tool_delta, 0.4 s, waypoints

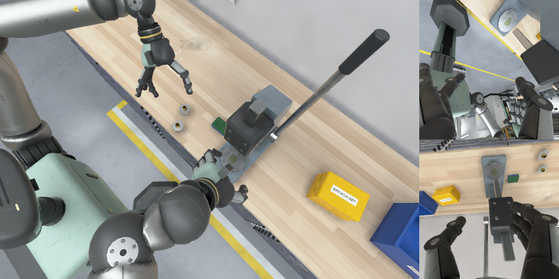R 39 493 75, 34 87 36, -72 -1 69, 83, tips 0 -54 145, 23 47 146, 0 47 146, -23 47 146. L -124 526 337, 19 84 -51, 96 -26 -7, 96, tips 0 60 146, 23 -100 131, 0 -54 148, -23 -100 131. Camera 1049, -1 95 32, 100 1 0

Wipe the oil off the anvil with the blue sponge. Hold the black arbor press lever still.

R431490460500467500480t500510500i500493500m500493500r500493500 L582498583487495469514t500505499i500498497m500491498r500498497
